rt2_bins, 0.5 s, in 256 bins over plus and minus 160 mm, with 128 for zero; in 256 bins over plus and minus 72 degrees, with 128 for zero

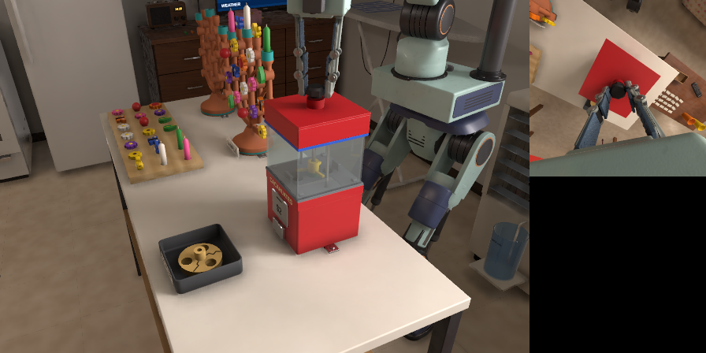R 541 178 319, 1 0 -100, -61 79 0, 34. Base. Camera 1033 771 578, -46 -73 -51, -84 55 -3

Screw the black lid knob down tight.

0 128 128 128 129 129 23 215 128 128 128
